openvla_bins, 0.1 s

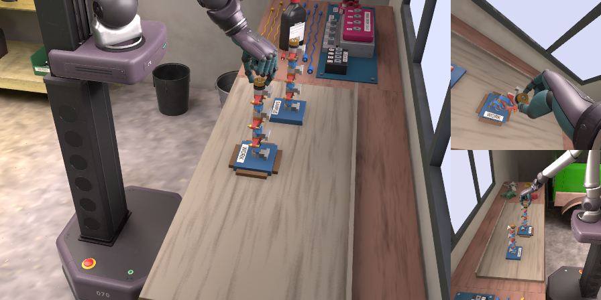R 84 -173 1229, 0 81 59, 94 20 -28, 13, tips 15 27 124, 15 66 126, 7 45 63, -10 43 56, -22 42 51. Base. Camera 864, 0 -81 -59

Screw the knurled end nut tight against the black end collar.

128 128 128 127 108 113 47 128 127 128 128 130 128 128 128 128 128 128 128 128 128 128 128 128 128
